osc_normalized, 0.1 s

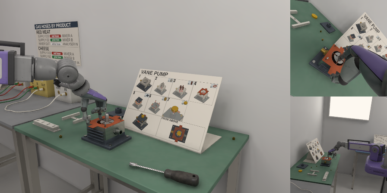R 636 -131 930, 0 -2 -100, 98 18 0, 27, tips 15 15 122, 15 79 123, 6 36 85, -8 31 78, -18 32 70. Base. Camera 193 -888 1235, 67 70 -25, 72 -69 -1

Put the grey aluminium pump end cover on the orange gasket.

[0.002, -0.003, 0.049, 0.000, 0.000, 0.000, 0.41, 0.000, 0.000, 0.000, 0.000, 0.000, 0.000, 0.000, 0.000, 0.000, 0.000, 0.000, 0.000, 0.000, 0.000, 0.000, 0.000, 0.000, 0.000]
